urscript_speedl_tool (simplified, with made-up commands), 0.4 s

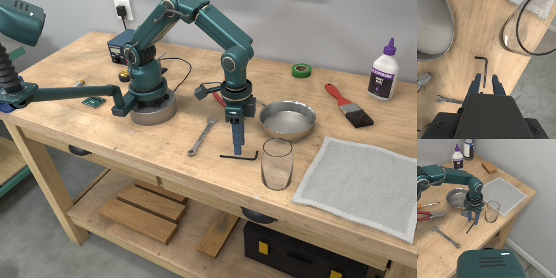R 19 592 689, 0 100 0, -26 0 -97, 26. Camera 640, -6 63 77, 100 10 0

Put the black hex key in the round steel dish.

speedl(in_tool([0.000, -0.001, 0.035, 0.00, -0.01, 0.00]), a=5)
rq_move(172)
